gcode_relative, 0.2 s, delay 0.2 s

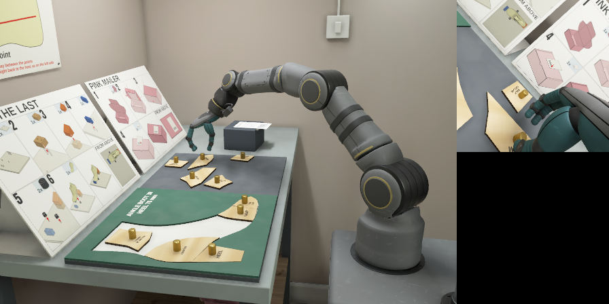R 566 -295 876, 0 0 -100, 100 6 0, 32, tips 13 17 104, 20 61 105, 5 61 105. Base. Camera 179 843 1244, 25 -92 -31, -97 -25 -3

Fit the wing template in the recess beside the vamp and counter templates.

G91 G1 X-0.4 Y-0.2 Z-0.4
